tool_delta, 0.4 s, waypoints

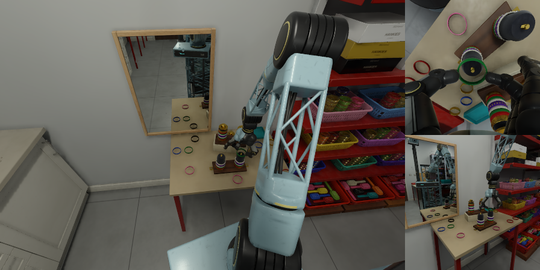R 233 807 666, -1 100 1, -77 -1 64, 47, tips 0 -37 160, 30 95 176, 0 34 161, -30 96 176. Base. Camera 955, 0 71 71, 100 0 0

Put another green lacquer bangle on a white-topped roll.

R500500539500500500485t500515494i500500500m500478491r500499500 B500500500
